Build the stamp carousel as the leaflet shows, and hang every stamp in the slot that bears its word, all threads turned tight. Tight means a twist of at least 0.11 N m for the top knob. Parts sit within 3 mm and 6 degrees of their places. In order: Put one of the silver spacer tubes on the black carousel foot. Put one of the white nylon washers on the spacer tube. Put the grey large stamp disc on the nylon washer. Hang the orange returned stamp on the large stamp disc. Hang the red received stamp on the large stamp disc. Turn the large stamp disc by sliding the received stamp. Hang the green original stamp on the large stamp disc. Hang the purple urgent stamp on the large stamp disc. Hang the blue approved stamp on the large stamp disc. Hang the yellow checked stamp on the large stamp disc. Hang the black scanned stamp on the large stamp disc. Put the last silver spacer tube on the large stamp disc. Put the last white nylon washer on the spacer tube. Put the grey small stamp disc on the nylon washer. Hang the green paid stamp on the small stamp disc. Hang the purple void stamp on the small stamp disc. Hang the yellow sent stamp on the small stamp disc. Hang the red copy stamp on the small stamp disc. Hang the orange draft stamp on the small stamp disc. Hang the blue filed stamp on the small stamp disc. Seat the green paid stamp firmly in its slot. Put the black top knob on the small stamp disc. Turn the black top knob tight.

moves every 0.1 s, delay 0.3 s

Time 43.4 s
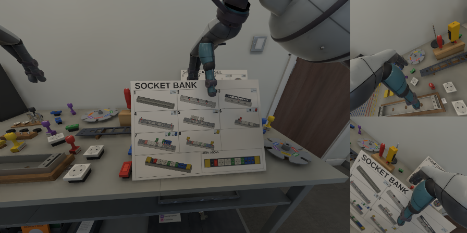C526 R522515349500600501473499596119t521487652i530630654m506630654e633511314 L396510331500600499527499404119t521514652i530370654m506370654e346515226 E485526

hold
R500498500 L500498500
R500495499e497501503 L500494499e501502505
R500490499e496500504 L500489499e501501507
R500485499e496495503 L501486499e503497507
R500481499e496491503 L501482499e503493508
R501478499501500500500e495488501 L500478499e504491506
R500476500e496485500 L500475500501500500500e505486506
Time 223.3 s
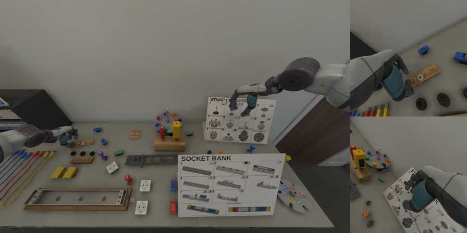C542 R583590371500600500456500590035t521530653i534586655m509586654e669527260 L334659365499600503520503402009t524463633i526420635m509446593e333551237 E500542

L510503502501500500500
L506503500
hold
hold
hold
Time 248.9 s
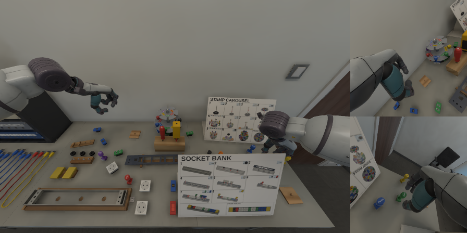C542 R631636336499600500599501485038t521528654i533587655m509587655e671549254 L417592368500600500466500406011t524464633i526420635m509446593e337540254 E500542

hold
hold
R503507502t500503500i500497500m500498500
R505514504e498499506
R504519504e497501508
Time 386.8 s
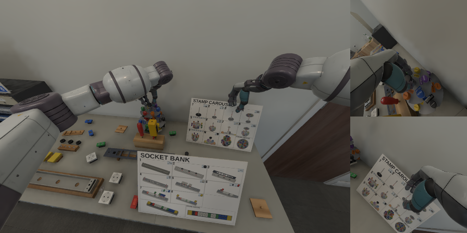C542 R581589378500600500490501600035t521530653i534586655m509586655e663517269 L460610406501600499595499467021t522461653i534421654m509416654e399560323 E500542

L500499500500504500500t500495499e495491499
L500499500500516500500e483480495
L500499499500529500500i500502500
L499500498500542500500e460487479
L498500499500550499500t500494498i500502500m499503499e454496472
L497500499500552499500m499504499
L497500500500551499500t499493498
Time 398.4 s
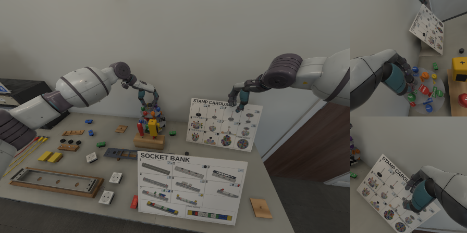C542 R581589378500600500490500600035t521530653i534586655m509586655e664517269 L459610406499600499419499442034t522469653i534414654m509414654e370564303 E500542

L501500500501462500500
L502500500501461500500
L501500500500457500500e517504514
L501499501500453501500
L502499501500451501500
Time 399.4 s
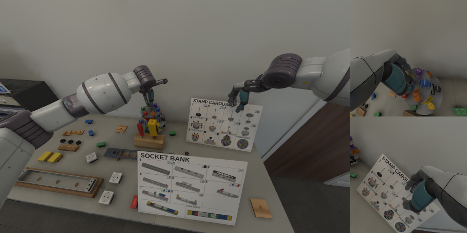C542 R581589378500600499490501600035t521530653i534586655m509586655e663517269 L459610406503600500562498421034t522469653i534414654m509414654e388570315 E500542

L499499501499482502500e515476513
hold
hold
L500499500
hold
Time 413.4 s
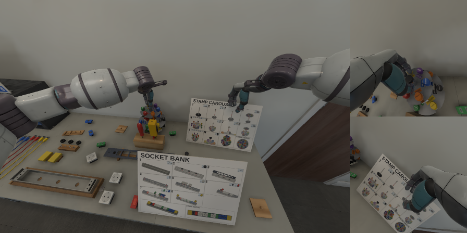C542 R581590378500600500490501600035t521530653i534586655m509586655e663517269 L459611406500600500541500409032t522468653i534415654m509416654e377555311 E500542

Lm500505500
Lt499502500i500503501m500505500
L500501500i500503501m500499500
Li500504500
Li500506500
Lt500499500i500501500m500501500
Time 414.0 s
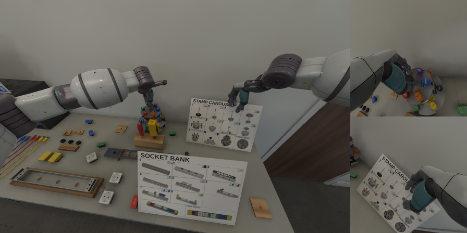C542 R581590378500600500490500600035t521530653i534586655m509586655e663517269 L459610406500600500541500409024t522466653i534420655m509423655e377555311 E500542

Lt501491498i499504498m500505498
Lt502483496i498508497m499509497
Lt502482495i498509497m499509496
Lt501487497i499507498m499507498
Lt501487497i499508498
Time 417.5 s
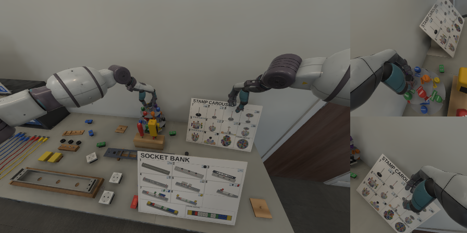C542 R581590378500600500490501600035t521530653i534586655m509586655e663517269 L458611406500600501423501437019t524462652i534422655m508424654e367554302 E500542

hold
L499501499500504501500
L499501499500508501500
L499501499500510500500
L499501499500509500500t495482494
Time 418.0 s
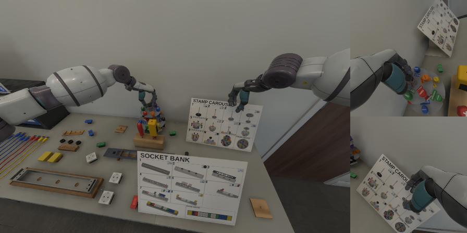C542 R581589378500600500490500600035t521530653i534586655m509586655e663517269 L458610406500600500420500440018t523462652i534422655m508424654e368554303 E500542

L499501499499506500500
hold
L499501499
L499501499500501501500t493483495
hold
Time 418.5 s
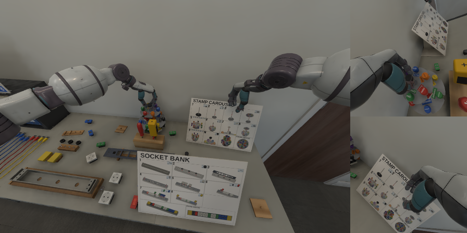C542 R581589378500600499490501600035t521530653i534586655m509586655e663517269 L458610406501600500414501449018t524462652i534422655m508425654e369556304 E500542

hold
L498501499500505500500
L498502500500509500500t492482494m501508497
L499502500499510500500
L499501499499509501500
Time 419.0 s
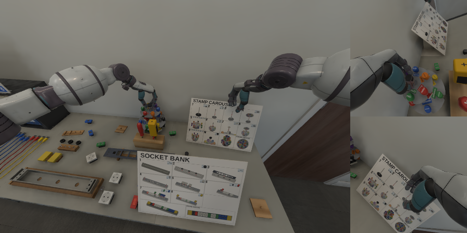C542 R581589378500600500490501600035t521530653i534586655m509586655e663517269 L458610406500600501413500451018t522462653i534422655m508425654e369556304 E500542

L499502499500506501500
hold
hold
L499502499499505500500
L499502498499509500500
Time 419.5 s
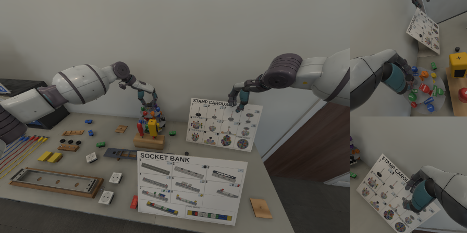C542 R581589378500600499490501600035t521530653i534586655m509586655e663517269 L458610406500600501408500461018t522462653i534421655m509425654e371557305 E500542

L499502499500510501500t499484495i498515495
L499502499500510501500e506498505
hold
Lt502485496m500505498
hold
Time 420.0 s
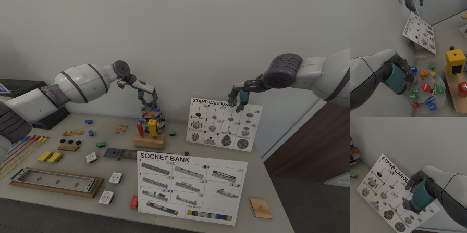C542 R581589378500600499490501600035t521530653i534586655m509586655e663517269 L458610406500600501404501474016t516460652i534421655m509427654e374557307 E500542

Lt503485496
hold
Lt504485495
Lt503489497i498512497m499504498
Lt501496499i499504499m500501499
Lt500501500i500499500m500499500
hold
Lt500501500
Lt500502500i500500499m500499500
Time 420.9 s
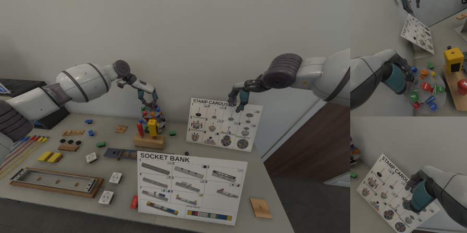C542 R581589378500600499490501600035t521530653i534586655m509586655e663517269 L458611406500600501403500475017t516460652i535419655m509426654e374557308 E500542

Lt500504500i500498499m500497499
Lt502508501i499495500m500491500
Lt503510501i499492500m500485500
L500500499t504507501i499493500m500485501
Lt503504501i499498500m500494501
Li500501500m500501501
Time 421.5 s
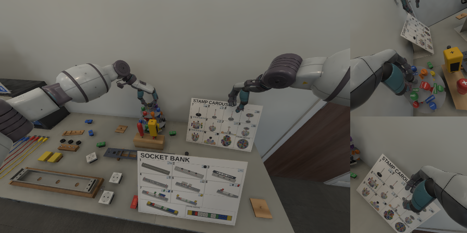C542 R581589378500600500490501600035t521530653i534586655m509586655e663517269 L458611406500600500403500475029t517466652i534414655m509419654e374557308 E500542

L500498500i500502500m500503500
L501488501t501500500
L501476500i500501500
L492473495500496500500
L479478489499490500500
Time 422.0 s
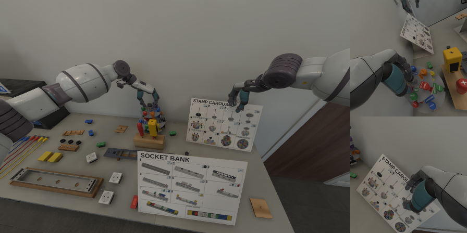C542 R581589378500600500490501600035t521530653i534586655m509586655e663517269 L458610406500600500403500475040t520472653i534411655m509411655e374556308 E500542

L465486484499485500500e468489472
L457491481500483500500e463489464
L455493479500482499500e463490461
L456495479500482499500
L456495480500482500500
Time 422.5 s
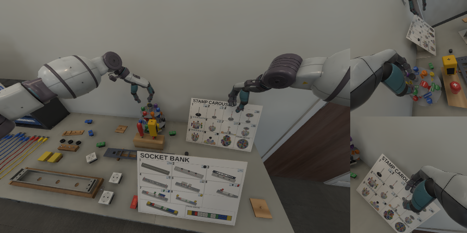C542 R581590378500600499490501600035t521530653i534586655m509586655e663517269 L447599401499600500409499459040t521472653i534412655m509411654e361550297 E500542

L456493480499481500500
L456494479499481500500
L456495479500482500500
L456494479500482500500e479490458
L456494480500482500500
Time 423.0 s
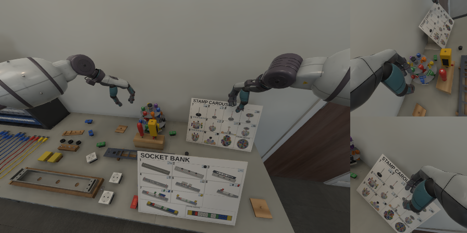C542 R581589378500600500490500600035t521530653i534586655m509586655e663517269 L423595389500600499429500430040t521472653i534412655m509411654e345547274 E500542

L457494481500482500500
L460496481499483500500
L469495485499487500500
L478497490500491500500
L489499495500495501500
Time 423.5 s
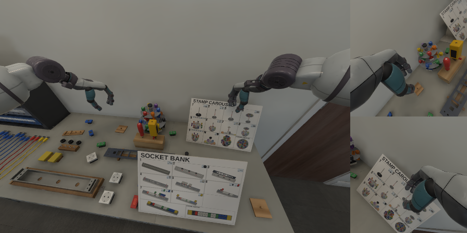C542 R581590378500600500490501600035t521530653i534586655m509586655e664517270 L400593378501600500457500410040t521472653i534412655m509411654e336543252 E500542

hold
hold
hold
hold
hold
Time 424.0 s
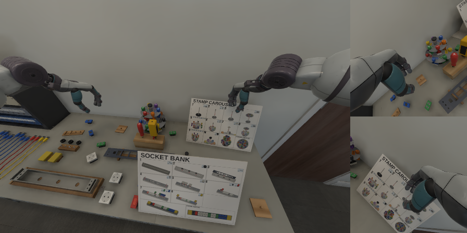C542 R581590378500600500490500600035t521530653i534586655m509586655e663517270 L392591374500600499468500405040t521472653i534412655m509411654e335542246 E500542

hold
hold
hold
hold
hold
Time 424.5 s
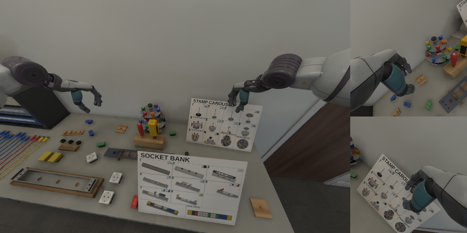C542 R581590378500600500490500600035t521530653i534586655m509586655e663517270 L392591374500600499468499405040t521472653i534412655m509411654e335542247 E500542

hold
hold
hold
hold
hold
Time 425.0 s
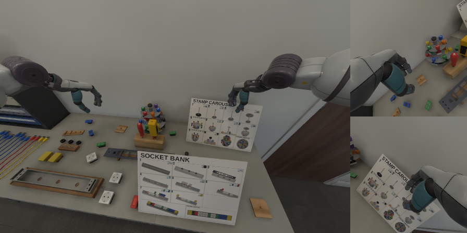C542 R581590378500600500490501600035t521530653i534586655m509586655e663517269 L392591374500600499468499405040t521472653i534412655m509411654e335542247 E500542

done
